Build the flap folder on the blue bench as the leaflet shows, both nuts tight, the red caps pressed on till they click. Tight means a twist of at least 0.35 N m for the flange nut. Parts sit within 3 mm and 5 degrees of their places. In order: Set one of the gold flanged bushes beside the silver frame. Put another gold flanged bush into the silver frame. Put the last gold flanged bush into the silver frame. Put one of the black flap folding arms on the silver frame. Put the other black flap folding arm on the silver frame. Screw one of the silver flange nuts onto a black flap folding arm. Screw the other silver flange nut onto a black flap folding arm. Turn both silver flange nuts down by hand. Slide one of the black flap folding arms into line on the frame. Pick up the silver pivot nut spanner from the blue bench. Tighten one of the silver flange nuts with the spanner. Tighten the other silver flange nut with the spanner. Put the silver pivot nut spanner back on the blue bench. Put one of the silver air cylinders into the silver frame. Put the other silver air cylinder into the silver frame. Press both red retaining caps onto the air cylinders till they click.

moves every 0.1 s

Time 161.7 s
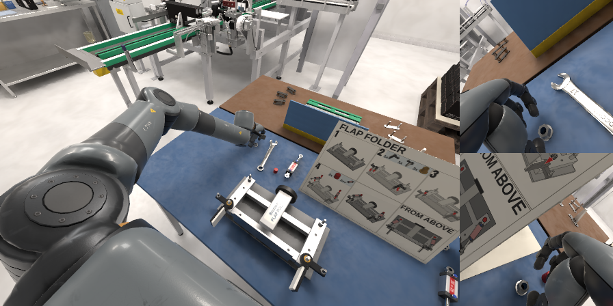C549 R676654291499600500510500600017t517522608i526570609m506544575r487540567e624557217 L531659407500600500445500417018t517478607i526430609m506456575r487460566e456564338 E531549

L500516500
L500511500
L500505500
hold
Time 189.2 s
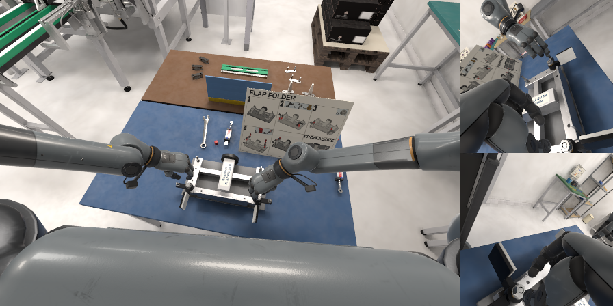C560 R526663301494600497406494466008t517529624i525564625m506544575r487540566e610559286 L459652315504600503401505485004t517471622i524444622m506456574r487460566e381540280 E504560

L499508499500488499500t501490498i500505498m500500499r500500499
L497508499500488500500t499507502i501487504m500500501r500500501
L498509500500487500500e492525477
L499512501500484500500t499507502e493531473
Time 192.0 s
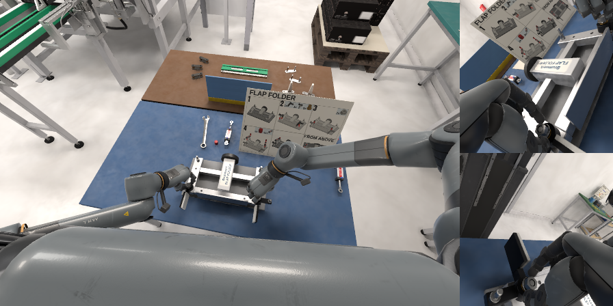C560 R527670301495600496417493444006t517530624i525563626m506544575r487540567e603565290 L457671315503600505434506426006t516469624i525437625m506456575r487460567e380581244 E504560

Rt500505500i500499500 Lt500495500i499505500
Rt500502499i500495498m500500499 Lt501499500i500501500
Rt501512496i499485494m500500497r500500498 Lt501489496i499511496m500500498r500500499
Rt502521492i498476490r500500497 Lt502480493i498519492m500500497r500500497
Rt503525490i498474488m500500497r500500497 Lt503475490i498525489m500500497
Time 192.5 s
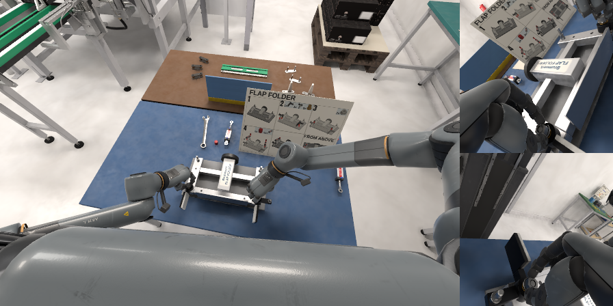C560 R527671300495600496417493444002t516532623i525560624m506544573r487540565e603565290 L457671315503600505434506426002t516466623i525439625m506456573r487460565e380581244 E504560

Rm500500497r500500497 Li498524489m500500497r500500497
R498499503501508500500m500500497r500500497 L500500501500508500500t506476491m500500497r500500497
R497499504501519500500t504522492i498479490m500500497r500500497 L500500501500519500500m500500497r500500497
R497499505500526500500m500500497r500500497 L501500502500525500500t509476491m500500497r500500497
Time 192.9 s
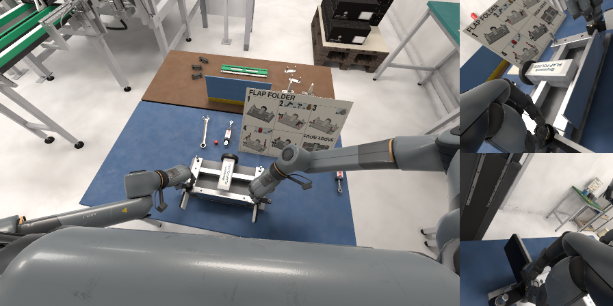C560 R527671300495600496413494451000t516535622i524557624m506544570r487540562e606565288 L457671315503600505427505432000t512465623i525441624m506456570r487460562e378577251 E504560

R498499505500528500500 L501500502499526499500
R499499505501526500500m500500497r500501497 L501499502499524499500m500500497r500499497
R499499506501523500500 L501500502499521500500
R500499506501522500500m500500497 L501500501499520500500m500500497
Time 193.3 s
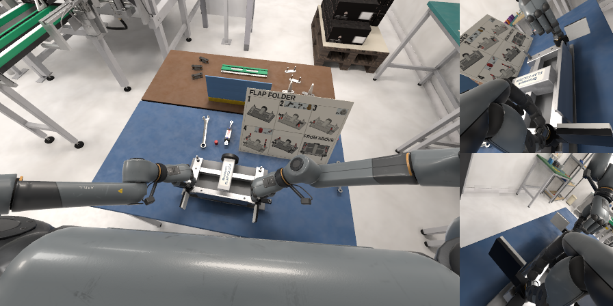C560 R527671300495600498401494491000t516535622i524557624m506544566r487541558e612565282 L458671315504600503406505466001t513466623i525441624m506456566r487459558e379564272 E504560

R500499506501522500500m500501498r500501499 L501499501500520499500t509475490m500499498r500499499
R501499506501522500500 L501500502500520500500
R501499506501529500500 L503500502499527500500e531473551
R502499506501540500500 L503500502499538500500e541478554
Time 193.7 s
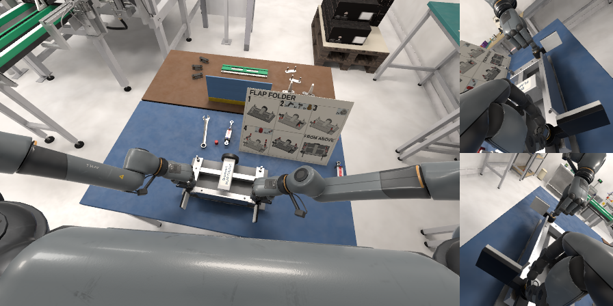C560 R527671300494600500404495526000t516535622i524557624m506545564r487542557e616565276 L459671316506600502400506499001t514466623i525441624m506455564r487458557e389552292 E504560

R503499505501547500500 L503499502499545501500e542488546
R504499505502551500500 L504499501499549501500e537499534
R505499504501554499500 L504499500499551501500e535508527
R505499504501555499500 L504500500498552501500e531514520
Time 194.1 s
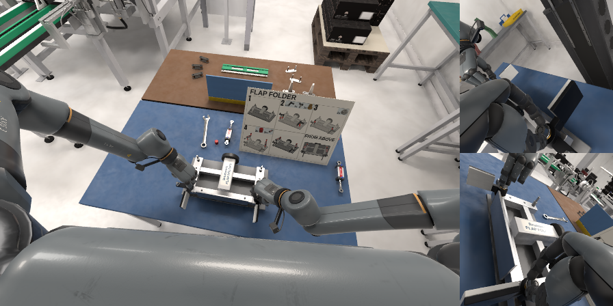C560 R526670300495600503438495578000t517535622i524557624m506545564r487542557e617574268 L459670315506600499418505557002t515466623i525441624m506455564r487458557e404550307 E504560

R506500503501544499500 L503500500498542501500e522516512
R508504501501524499500t502515493 L503500500499522501500
Rt503515493 L503500500
R509504502500502498500 Lt509475490i498523489r500499499
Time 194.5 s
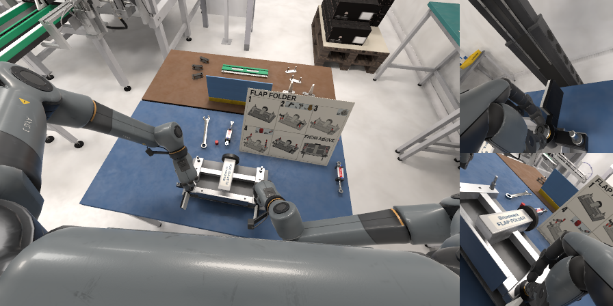C560 R526670300496600505484494598000t516540621i524553623m506545564r487542557e614584265 L460671315504600496453505588001t514466623i525441624m506455564r487458557e411555310 E504560

hold
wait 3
L504499500
hold
L504499499
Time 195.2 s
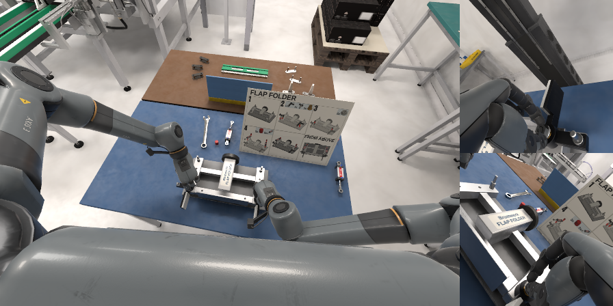C560 R526670300497600505484495599000t516540621i524553623m506545564r487542557e614584265 L460671315503600496453505588002t515466623i525441624m506455564r486457556e411555310 E504560

hold
hold
Rt503514494 Lt506483494i499515494
Rt502506498i499492496m500499503r500499502 Lt501496499i499504499
Rt501494501i500505500m500500506r500499505 Lt500501500i500499500
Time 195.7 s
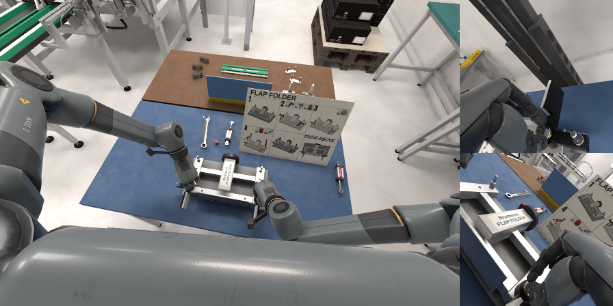C560 R526670300497600505484495599000t517540621i524553623m506544566r487542558e614584265 L460671315503600496453505588004t515468624i525440625m506455564r486457556e411555310 E504560

Rt500487503i501512502m500499510r500500507 Lt500501500i500498500
Rt499485503i501513502r500499506 Lt500501500i500498500
Rt498485503i501511502m500500505r500499505 Lt500501500i500497500
Lt500503499i500497500
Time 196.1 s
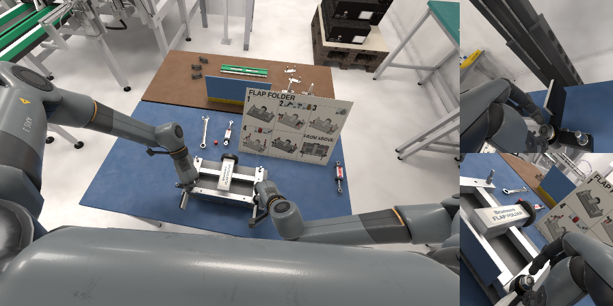C560 R527671300498600505484495599011t517527624i525567625m506544574r487540565e612583265 L460671315503600496453505588007t515470624i525438624m506455564r486457556e409555310 E504560

Rt500499500i500500501 Li500499500
Rt501502500i500498500 Lt501503500i500499500m500500501r500501501
L499500500i500499500m500501505r500501505
R500499500t500502500 L500500500500496501500t501501500m500500506r500503506
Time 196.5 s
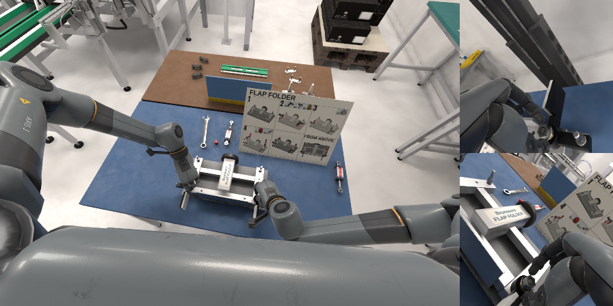C560 R528670300498600505484495599012t517526624i525566625m506544575r487540567e613583265 L460671315503600496452505588011t516474623i525436624m506456567r487458559e410555310 E504560

R501495500i500499500 L501500501500486501500t501500500i500499500m500500506r500502507e484505489
R502492501 L500500501500476501500m500500505r500501505
R504493501500500499500 L498500500500472500500i500499500m500501505r500500504
R505496501 L498500500500472499500
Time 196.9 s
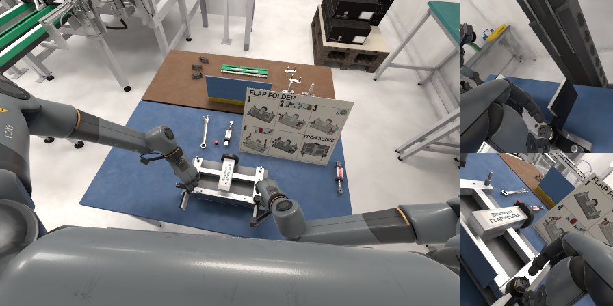C560 R529668301499600505484495599011t517527624i525566625m506544575r487540567e614582264 L460671315503600497425505566012t516474623i525435624m506456574r487460566e402556304 E504560

L499500501500471500500
R503500500 L500500501500471500500
R502500500 L500500500501472500500
L499500499501472500500
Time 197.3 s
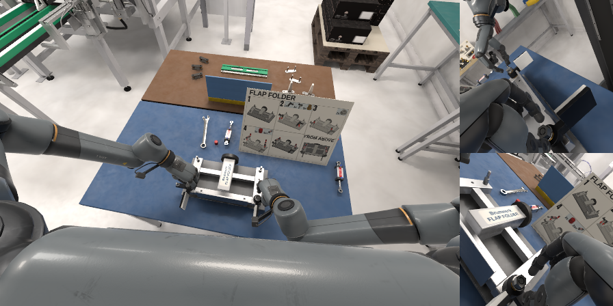C560 R530668301499600505484495599011t517527624i525566625m506544575r487540567e614581264 L459671315504600499404504529012t516474623i525434624m506456575r487460566e392556295 E504560

L498500499500472499500
L498500499500472499500
L499500499501472500500
L500500500501472500500
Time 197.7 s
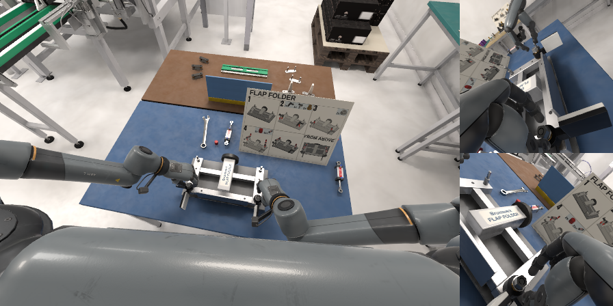C560 R530668301499600505484495599011t517527624i525566625m506544575r487540567e615581264 L459671315505600500401505487012t516474623i525434624m506456575r487460566e385558284 E504560

L500500499501472500500
L499500499501472500500t500499500
L499500499501472500500
L500500498501472500500
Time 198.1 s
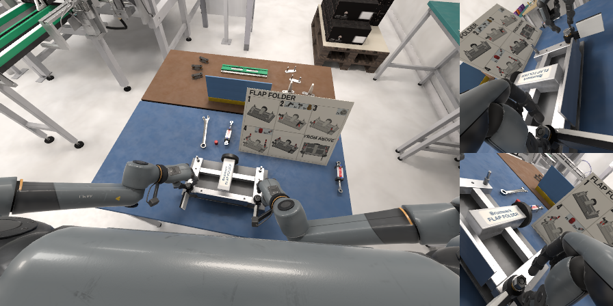C560 R530668301499600505484495599011t517527624i525566625m506544575r487540567e615581264 L459671315504600502415505447011t516473623i525434624m506456575r487460566e379566268 E504560

L500500498501472500500
L499499500501475500500
L500500501501485500500
hold
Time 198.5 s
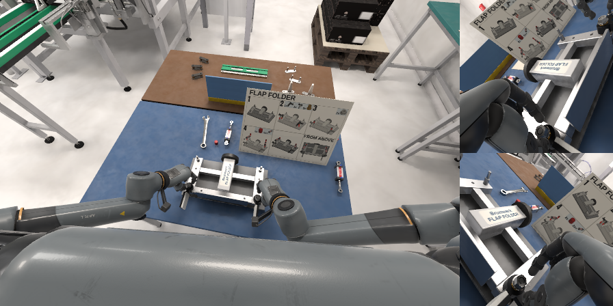C560 R530668301499600505484495599011t517527624i525566625m506544575r487540567e615581264 L458671315504600504434505425011t517473623i525434624m506456575r487460566e378575254 E504560

hold
L500500500
Re500504494
Re501511482
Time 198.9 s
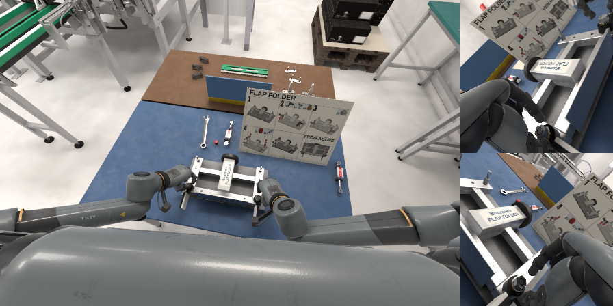C560 R530668301499600505484495599011t517527624i525566625m506544575r487540567e615581263 L458671315504600504434506425011t517473623i525434624m506456575r487460566e378576253 E504560

R500500498e501516471
Re500517466
Re497518464
Re495518464
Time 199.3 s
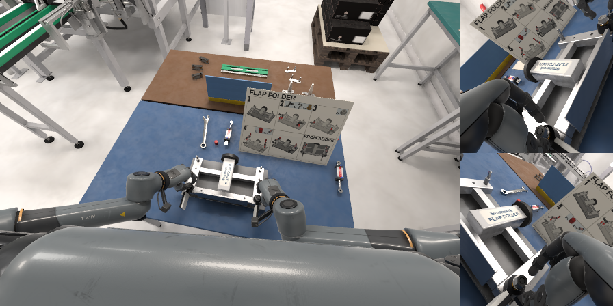C560 R529667301499600505484495599011t517527624i525566625m506544575r487540567e615588249 L458671315503600504434506425011t517473623i525434624m506456575r487460566e378576253 E504560

R500501499e492518464
Re490517463
R500500499500500499500e487517463
Re484516463
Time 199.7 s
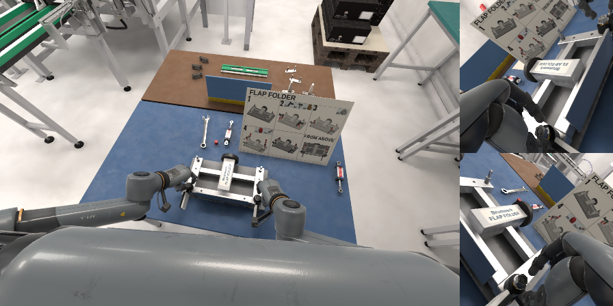C560 R529667301499600505484495599011t517527624i525566625m506544575r487540567e611596233 L458671315504600504434506425011t517473623i525434624m506456575r487460566e378576253 E504560

R500501499e481515462
Re478515462
Re475514463
Re472512464
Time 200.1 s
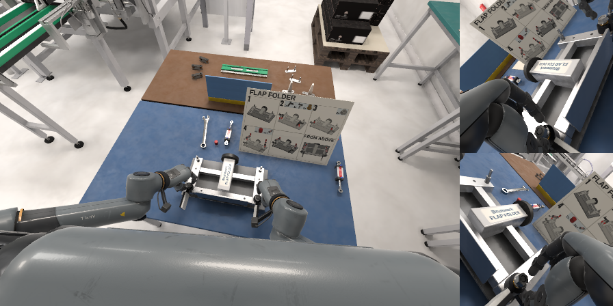C560 R530668301499600505484495599011t517527624i525566625m506544575r487540567e602602218 L458671315504600504434506425011t517473623i525434624m506456575r487460566e378576253 E504560

R500500499e478508475
Re490503490
hold
hold
